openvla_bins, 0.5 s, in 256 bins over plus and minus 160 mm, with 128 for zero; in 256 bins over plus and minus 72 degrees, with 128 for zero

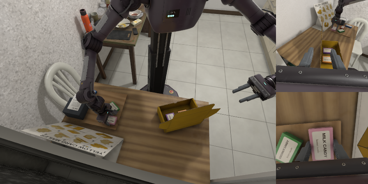R -182 177 948, 16 56 81, -23 82 -52, 54. L 470 17 689, -89 41 23, -23 -80 55, 44. Base. Camera 906, -5 -55 -83

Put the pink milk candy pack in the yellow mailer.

127 115 108 128 128 128 104 128 128 128 128 128 128 101 128 128 128
